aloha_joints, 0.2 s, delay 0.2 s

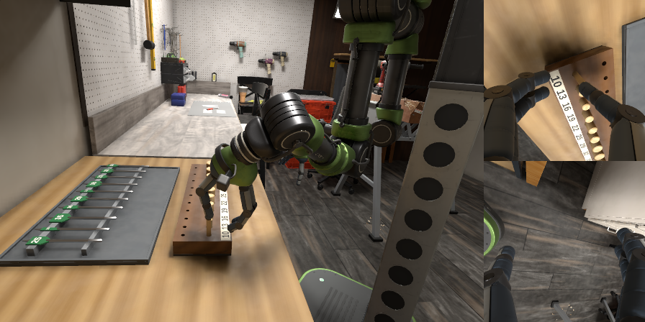R joints 5 -10 100 12 -106 19, 416 -231 691, 37 -5 -93, 84 -41 36, 126, tips 0 -75 146, 12 74 147, -12 74 147. L joints 85 -10 128 45 -92 125, 211 547 881, 16 6 -98, 94 30 17, 37, tips 0 27 145, 12 -26 147, -12 -26 146. Torso joints 595. Base. Camera -89 927 1177, 53 -78 -34, -81 -58 6
[1.477, -0.168, 2.227, 0.781, -1.605, 2.189, 0.29, 0.000, 0.027, 0.145, 0.012, -0.026, 0.147, -0.012, -0.026, 0.146, 0.088, -0.180, 1.752, 0.212, -1.848, 0.332, 1.00, 0.000, -0.075, 0.146, 0.012, 0.074, 0.147, -0.012, 0.074, 0.147, 0.595, 0.000, 0.000, 0.000]

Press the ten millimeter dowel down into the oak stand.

[1.468, -0.173, 2.198, 0.767, -1.586, 2.176, 0.29, 0.000, 0.027, 0.146, 0.012, -0.026, 0.147, -0.012, -0.026, 0.146, 0.085, -0.179, 1.754, 0.212, -1.850, 0.335, 1.00, 0.000, -0.075, 0.146, 0.012, 0.074, 0.147, -0.012, 0.074, 0.147, 0.594, 0.000, 0.000, 0.000]
